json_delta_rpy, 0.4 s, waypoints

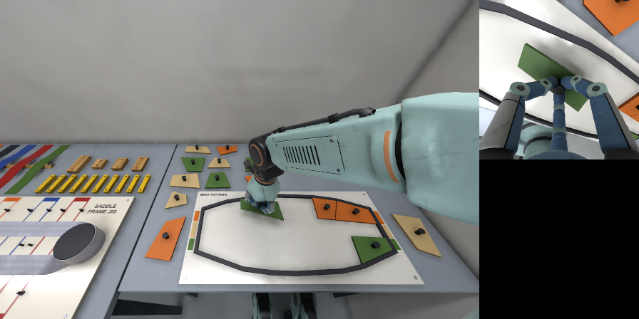R 331 140 74, 2 -1 -100, 0 -100 1, 9, tips 0 -12 146, 10 6 146, -12 7 146. Base. Head 0 46. Camera 68 210 562, 69 0 -72, 0 -100 0

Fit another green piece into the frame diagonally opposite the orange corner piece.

{"arm": {"position": {"x": -90.4, "y": 104.8, "z": -2.3}, "rotation": {"roll": 1.0, "pitch": 0.5, "yaw": -0.5}, "grip": 0.00, "thumb": {"thumb_x": 0.0, "thumb_y": 10.4, "thumb_z": -5.2}, "index": {"index_x": -13.1, "index_y": -7.6, "index_z": -8.1}, "middle": {"middle_x": 13.1, "middle_y": -7.7, "middle_z": -7.2}}, "base": {"forward": -0.1, "left": 0.0, "turn_left": 0.0}}
